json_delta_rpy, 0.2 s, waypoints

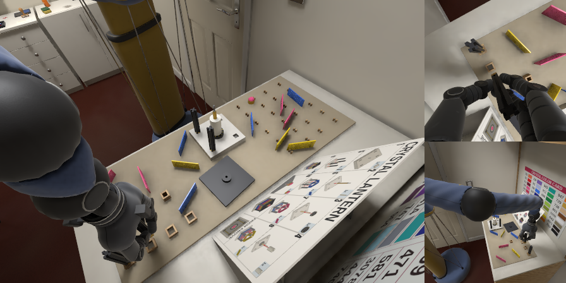R 731 -695 1002, -6 3 -100, -66 75 6, 0, tips 0 -12 176, 15 17 179, -15 2 174. Base. Camera 952 -676 1472, -41 45 -79, 80 60 -7

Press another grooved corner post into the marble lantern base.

{"arm": {"position": {"x": 0.3, "y": 34.3, "z": 18.1}, "rotation": {"roll": 0.1, "pitch": 0.3, "yaw": 0.0}, "thumb": {"thumb_x": 0.0, "thumb_y": 11.5, "thumb_z": -5.3}, "index": {"index_x": 0.0, "index_y": -16.0, "index_z": -5.9}, "middle": {"middle_x": 0.0, "middle_y": -1.6, "middle_z": -0.8}}, "base": {"forward": 0.0, "left": 0.1, "turn_left": 0.0}}
